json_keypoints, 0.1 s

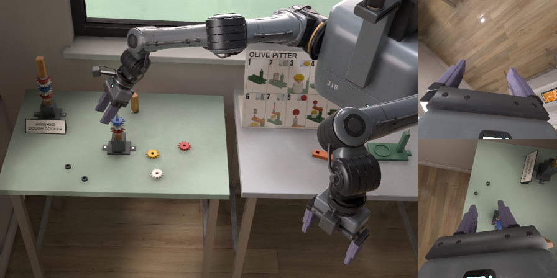R 535 -571 204, 48 -21 -85, -40 -92 0, 47. L 593 245 461, 0 0 -100, 0 100 0, 94. Base. Camera 1263 458 1390, -54 -44 -72, -69 72 7
{"right": {"points": [477.9, -545.9, 306.5, 548.5, -540.0, 204.0, 522.1, -601.2, 204.0]}, "left": {"points": [592.9, 244.9, 580.5, 593.0, 301.9, 460.5, 593.0, 187.9, 460.5]}, "base": [0.0, 0.0, 0.000]}

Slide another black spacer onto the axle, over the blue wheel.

{"right": {"points": [519.6, -543.1, 275.5, 587.2, -537.6, 173.0, 570.6, -587.6, 173.0]}, "left": {"points": [592.8, 244.9, 580.7, 593.0, 301.9, 460.6, 593.0, 187.9, 460.7]}, "base": [-0.1, 0.1, 0.000]}
